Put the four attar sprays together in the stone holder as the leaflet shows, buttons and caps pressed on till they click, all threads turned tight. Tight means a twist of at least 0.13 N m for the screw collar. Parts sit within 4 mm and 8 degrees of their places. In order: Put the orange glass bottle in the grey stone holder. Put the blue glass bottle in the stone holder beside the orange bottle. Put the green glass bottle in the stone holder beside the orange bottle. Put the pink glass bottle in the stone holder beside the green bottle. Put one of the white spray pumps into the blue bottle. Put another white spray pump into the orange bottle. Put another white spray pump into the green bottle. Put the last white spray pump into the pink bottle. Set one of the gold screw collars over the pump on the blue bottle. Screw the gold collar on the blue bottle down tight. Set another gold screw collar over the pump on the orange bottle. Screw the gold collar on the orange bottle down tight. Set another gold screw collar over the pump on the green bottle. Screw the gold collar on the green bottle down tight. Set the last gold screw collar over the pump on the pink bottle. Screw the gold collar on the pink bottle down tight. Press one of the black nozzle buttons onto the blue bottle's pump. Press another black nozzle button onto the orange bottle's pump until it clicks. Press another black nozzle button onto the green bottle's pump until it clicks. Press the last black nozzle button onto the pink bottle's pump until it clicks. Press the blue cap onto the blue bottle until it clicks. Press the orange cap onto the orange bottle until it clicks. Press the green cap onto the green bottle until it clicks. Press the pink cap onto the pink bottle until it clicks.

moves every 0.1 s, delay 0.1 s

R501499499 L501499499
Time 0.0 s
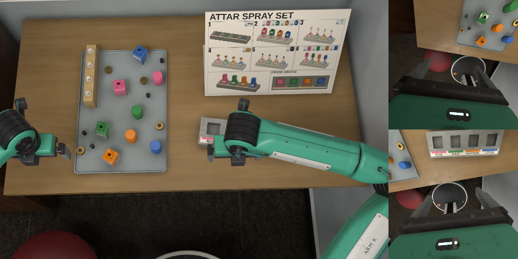C572 R524780323500600500600500504110e614738299 L403777323500600501600500503110e341737255

R500498499
R499495499
R496486499
R493474500
R488461500
R484450500e479473504
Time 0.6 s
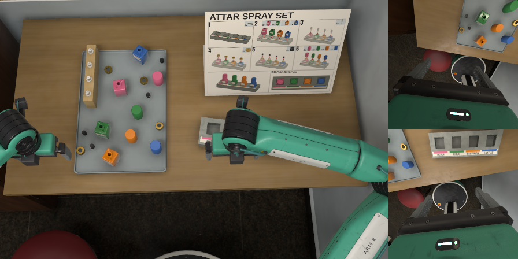C572 R523774324500600500600500504110e612736300 L404777323500600500600500503110e341737255

R482443500e477459498
R482440500e476453493
R482438500e474449487
R482438500e472447482
R481437501e470450480
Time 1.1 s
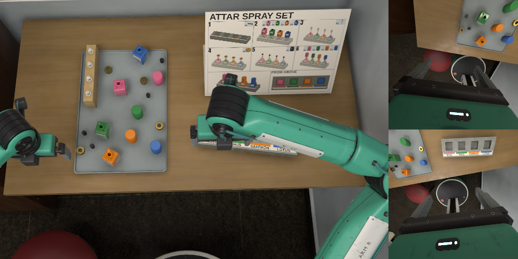C572 R513745324500600500600500504110e600715298 L403777323500600500600500503110e341737255

R481438500e467454479
R482440500501500501500e465457476
R484442500e464461475
R486449500e466470480
R489460500e471481489
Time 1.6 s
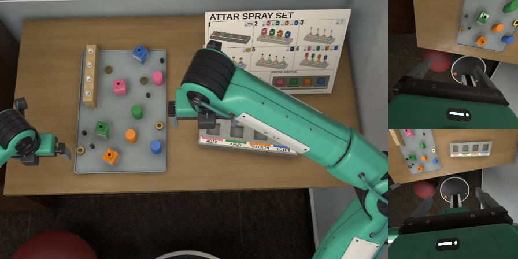C572 R503713325500600500600500504110e583690285 L403777323500600500600500503110e341737255

R493474500
R498487500
R501495499
hold
hold
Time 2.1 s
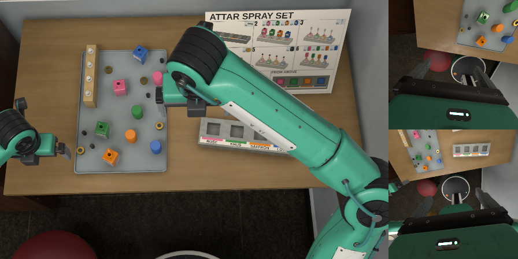C572 R499701325500600500600500504110e574684282 L403777323500600500600500503110e341737255

hold
hold
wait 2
R503499498
hold
hold
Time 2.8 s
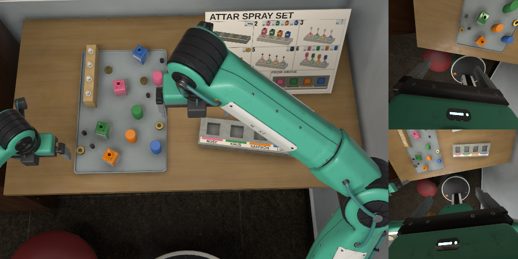C572 R499701325500600500600500504110e574684282 L403777323500600500600500503110e341737255

hold
B501499499
B508493493
B519483483
B530472473
B537466467
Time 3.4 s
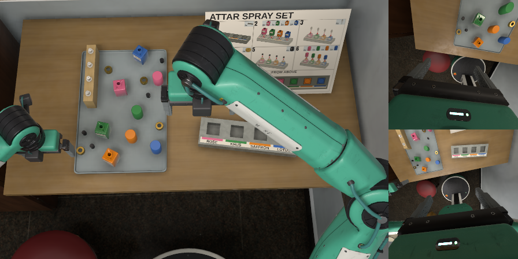C572 R504700327500600501600500502110e579684283 L408777327501600501600499500110e345737263

B538465466
B532470471
B522479479
B510491490
hold
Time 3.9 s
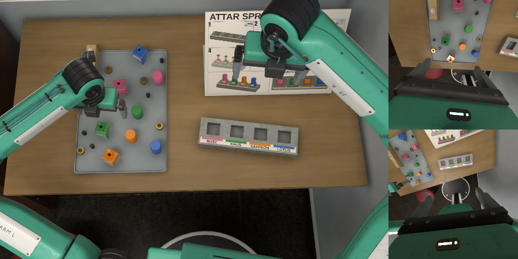C572 R536701344499600500600501491110e603684291 L440777354500600500599500490110e368737294

hold
hold
hold
hold
hold
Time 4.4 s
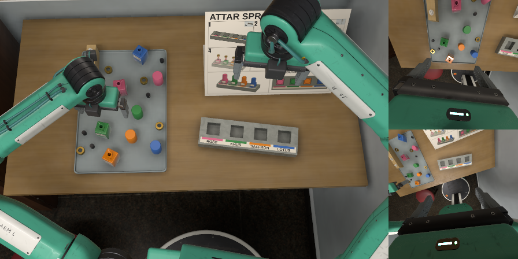C572 R535701344500600500600500491110e603684291 L440777354501600500599499489110e369737296

hold
hold
hold
hold
hold
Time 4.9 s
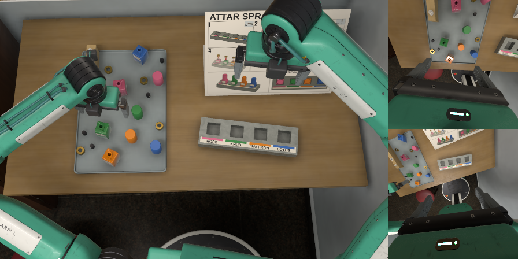C572 R535701343500600500600500491110e603684291 L440777354501600500599500489110e369737296

hold
hold
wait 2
L502498498
hold
L501498498
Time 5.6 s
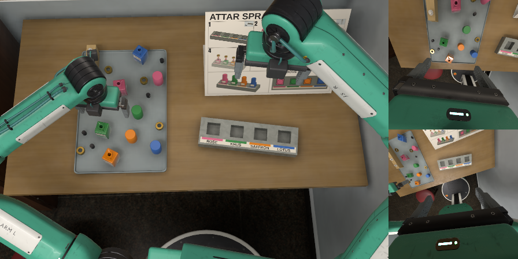C572 R535701344500600500600500491110e604684291 L440777354501600500599500489110e369737296

hold
hold
L501499496500502500500
L500500492500504500460
L497505483500510500460
L495512474500515500460
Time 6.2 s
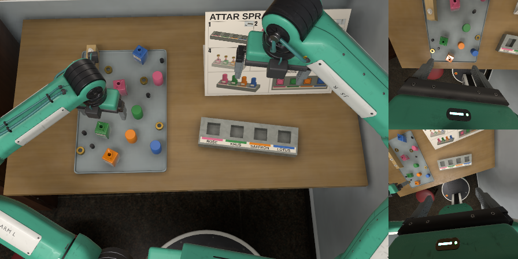C572 R535701344500600500600500491110e604684291 L440777352500600500599500485085e368738295

L493521467500519500480
L493527467500520500500
L495531475499515500500
L498532484499509501500
L500533492
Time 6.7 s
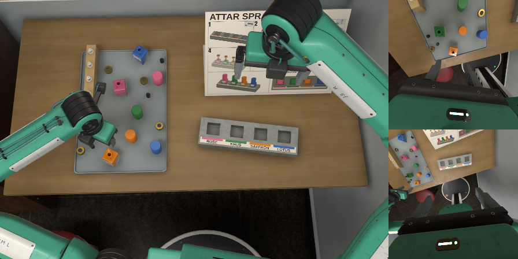C572 R535701343500600500600500491110e604684291 L436791338500600500590500457054e361747285

L500533497500501500500e498507497
L500533499
L501531499
L501528498
L501524499
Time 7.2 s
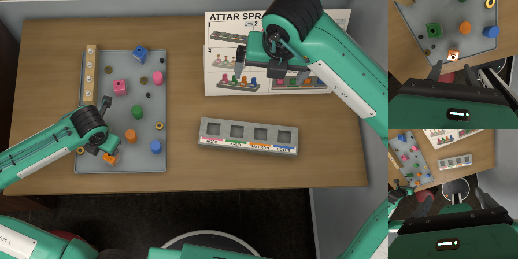C572 R535701343500600500600500491110e603684291 L436809337500600500589500455054e360751284

L501516499
L501508499
L501502499
hold
hold
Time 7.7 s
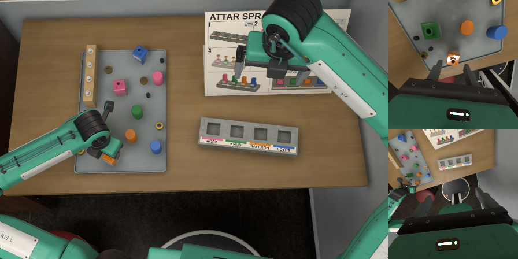C572 R535701343500600500600500491110e603684291 L436815337500600500589500455054e360754284

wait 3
L500507499
L500517499500501500500
L500524499
L501526499
L501524499e503501506
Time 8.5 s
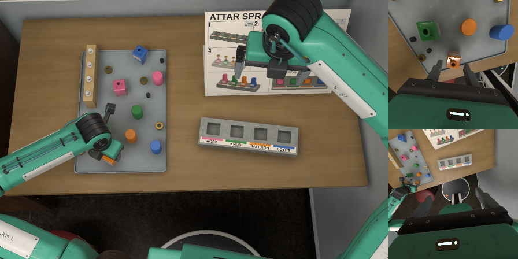C572 R535701343500600500600500491110e603684291 L436821337500600500589500454054e360755285

L501518499
L501509499
hold
hold
L500499499500500500472
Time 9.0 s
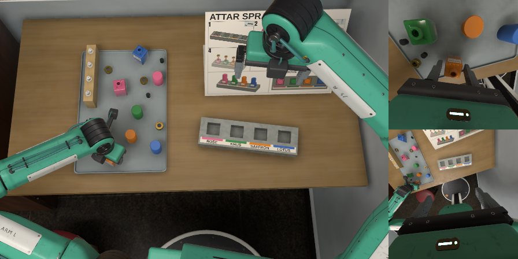C572 R535701343500600500600500491110e603685291 L436830337500600500589500454054e360756286

hold
hold
hold
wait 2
L501496499
L503491499
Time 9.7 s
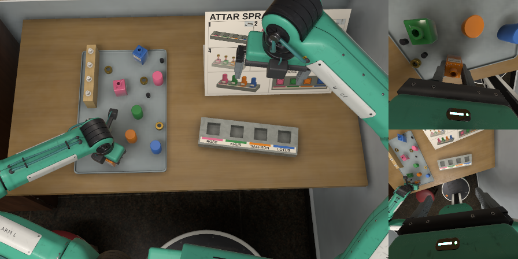C572 R535701343500600500600500491110e603685291 L436830337500600500589500454038e360756286

L510480501501499500500
L519470503501498500500
L533466505500497501500
L545470507500496500500
L556480509500496500500e535477552
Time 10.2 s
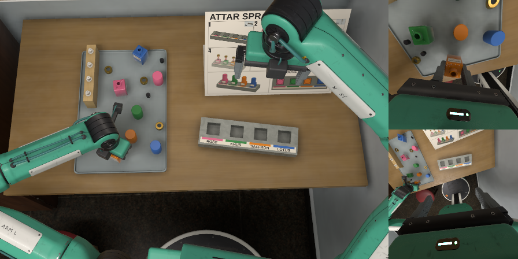C572 R535701343500600500600500491110e603685291 L446818339500600500590500457038e367749297

L562490509500495500500e543478556
L565496510500494500500e550482556
L566499510500494499500e556487552
L566499510501494499500
L567499510501494499500
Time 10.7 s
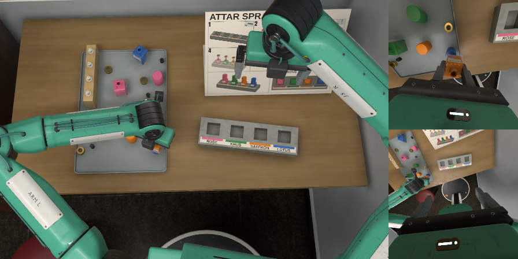C572 R535701344500600500600500491110e603684291 L475814344499600500594500465038e387741320

L566499510500494500500e562494537
L566499510500494500500e564495532
L566499511501494499500e564497526
L566499511501494499500
L566499511501494499500
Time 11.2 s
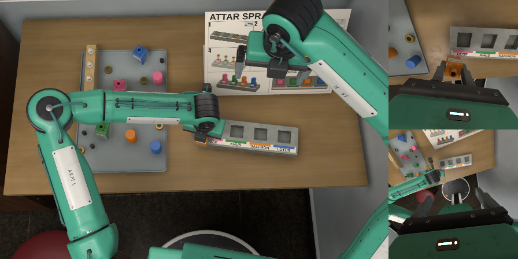C572 R535701344500600500600500491110e603684291 L510814349499600500597500476038e420738339

L565499511501494500500
L562499510501495500500e561505508
L556499509501495499500e555505504
L543500508501496499500e543505501
L531502506501497499500e532506500
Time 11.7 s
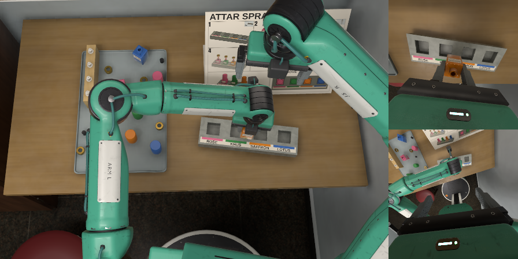C572 R536701344499600500600501491110e603684291 L543814354499600500599501486038e453740345

L517508504
L508512502
L502512501500500500500
L500507500
L499502500
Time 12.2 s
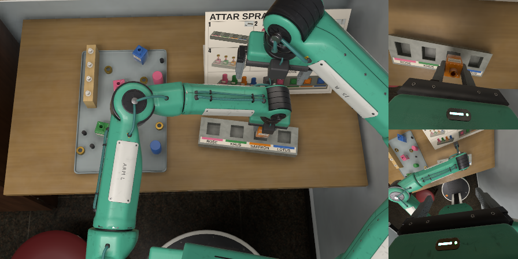C572 R535701343499600500600501491110e603684291 L553819356500600500599500488038e463743345

hold
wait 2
L499499499
L498499499
hold
hold
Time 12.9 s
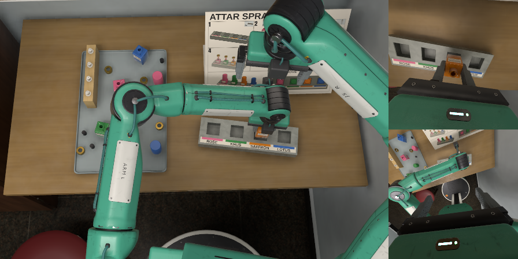C572 R536701343499600500600501491110e603684291 L552819357500600500599500488038e463744345

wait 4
L499503499500500499500
L499507498
L499508498499500499500
L500508499
L500510500
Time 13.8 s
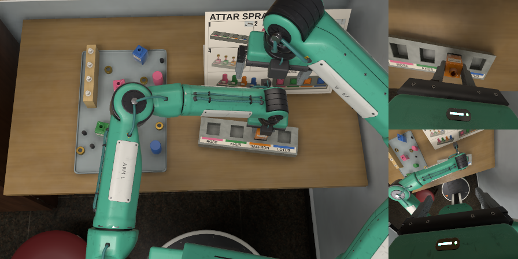C572 R536701343499600500600501491110e603684291 L552823356501600499599499488038e462746345

L499512499
L499511499
L499508499
hold
L500500499
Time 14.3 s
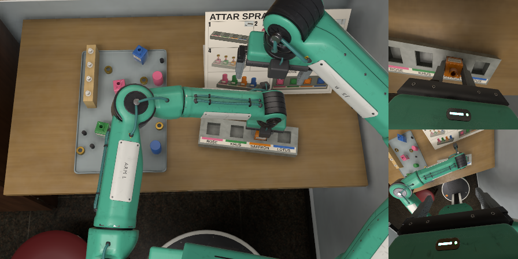C572 R535701343499600500600501491110e603684291 L552828356501600499599499488038e462750346

hold
hold
L499500499500500500510
hold
hold
hold
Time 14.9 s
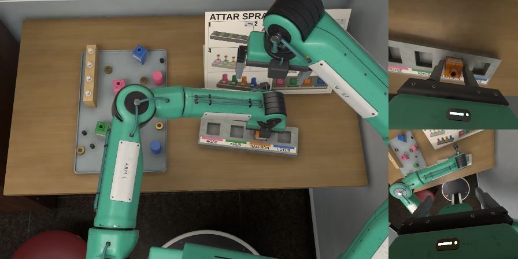C572 R536701343499600500600501491110e603684291 L552829356501600499599499488048e462750346

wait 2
L499496500e500495499
L499491500e501493499
L500481499
L500473499
L495471500
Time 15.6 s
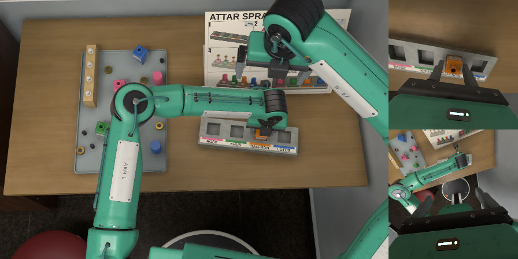C572 R536701343499600500600501491110e603684291 L552823356501600499599499488048e462747346

L490475502500501500506
L479485506500503500500
L467493510500504500500e470495500
L455498516500505500500
L446499520500506500500
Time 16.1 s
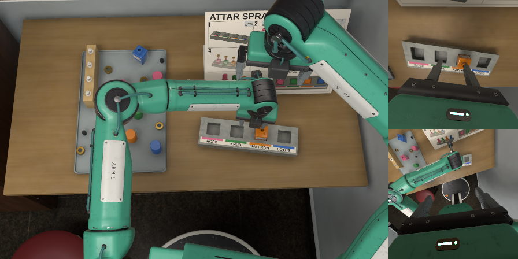C572 R536701344499600500600501491110e603684291 L542815360501600499599499484054e453742345

L441500524500506500500e451504496
L440499526500507501500e452503493
L442499529500507501500e458504492
L444500531500507500500e461506491
L445499533500507500500e464506490
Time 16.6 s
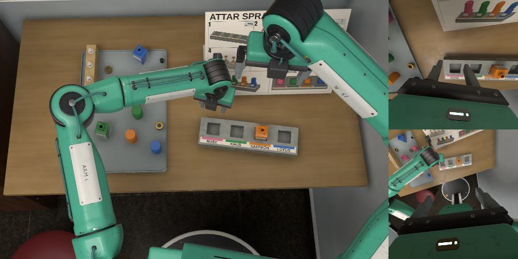C572 R535701343499600500600501491110e604684291 L511815374501600499596499472054e428743342

L446499534500507501500e470508491
L448499537501507501500e476507492
L450499539501507501500e481507493
L451499541500507500500e488507496
L453499542500507500500e494509499
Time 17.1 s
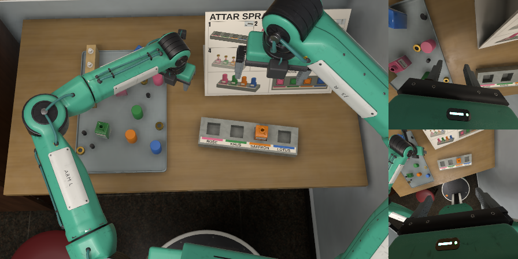C572 R535701343500600500600500491110e604684291 L483815394500600500592499460054e412746337

L454499544501507501500e501508502
L456499545501507501500e507510505
L461499544501506500500e513508507
L467499540501505500500e518509509
L476499530501504501500
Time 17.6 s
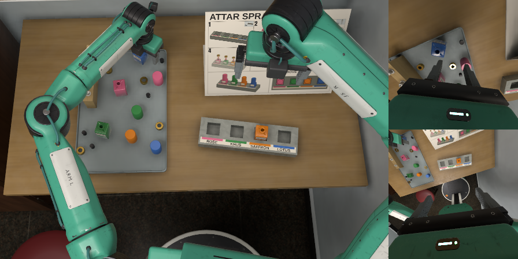C572 R535701344500600500600500491110e603684291 L460815418501600499586499449054e412750338

L485499521501503501500
L493501511
L498504504
L500504501
L501503500
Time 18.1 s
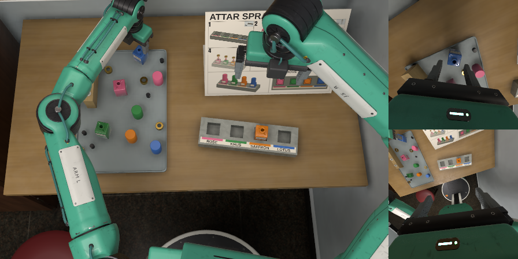C572 R535701343500600500600500491110e603684291 L454817426500600500584500446054e417753340

hold
hold
L501499498
hold
hold
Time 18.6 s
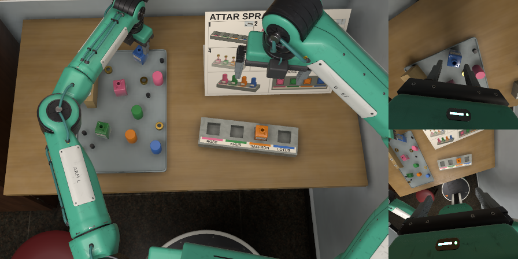C572 R535701343500600500600500491110e603684291 L454818426500600500584500446054e417754341

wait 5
L502498498
hold
hold
hold
L502505499
L503513498500501500500
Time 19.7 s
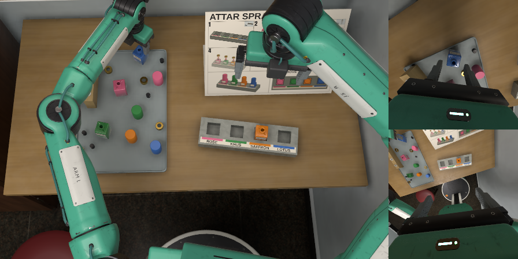C572 R535701343500600500600500491110e603684291 L454818426500600500584500446054e417754340

L503519498
L501521498
L501519499
L501515498
L501508499
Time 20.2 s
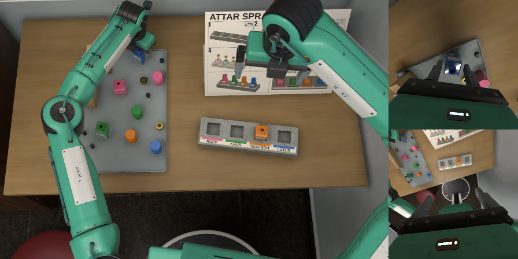C572 R535701344500600500600500491110e603684291 L455828426500600500584500445054e418759341

hold
hold
L500498498500500500472
hold
hold
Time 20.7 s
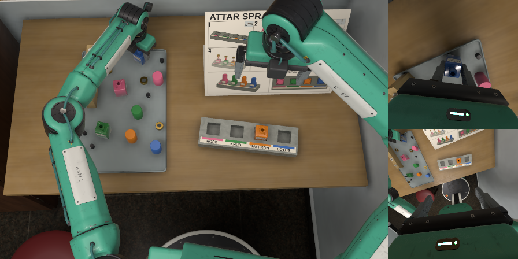C572 R535701343500600500600500491110e603684291 L455829426500600500584500445038e418760341

L501499499
Le505498501
hold
hold
hold
hold
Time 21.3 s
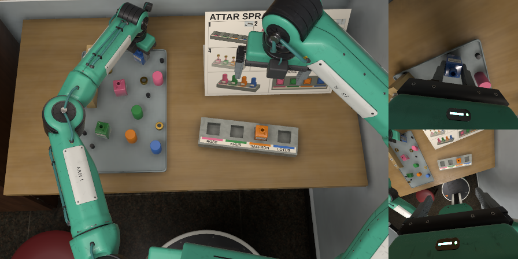C572 R535701343500600500600500491110e604684291 L455829426500600500584500445038e418759341

L501496498
L502491497
L507479492500499500500
L513469485500498500500
L523461475501497500500
L531460467500495500500e492475494
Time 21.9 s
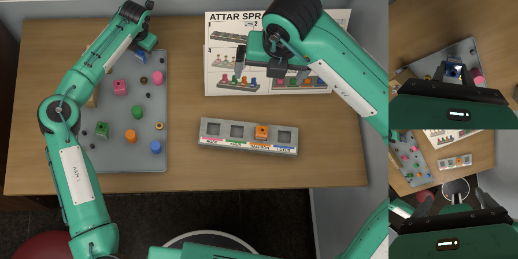C572 R535701344500600500600500491110e604684291 L458822423500600500584500446038e416755340

L540467461500495500500e496477495
L546477457499494500500e501482497
L550488455499494500500
L552494456499494500500
L553498458499493500500
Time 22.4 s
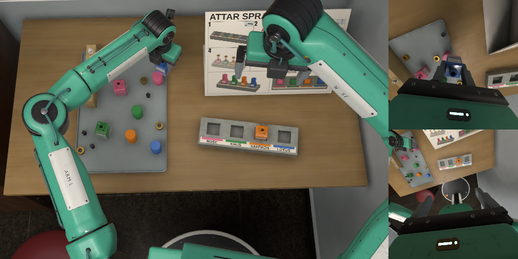C572 R535701343500600500600500491110e604684291 L479808403500600501589500455038e413744337

L554499459500493500500e523494508
L555499461500494500500e529493509
L555499463500494499500e532493509
L556499465500494499500e538496510
L557498466500494500500e541496509
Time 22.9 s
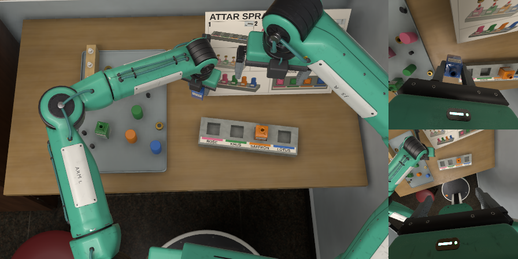C572 R535701343500600500600500491110e604684291 L507808383500600500594500466038e424740341

L559499468500494500500e546497508
L559499470500493499500e548497506
L560499471500493499500
L560498473500494500500
L560500475500494500500e557503499
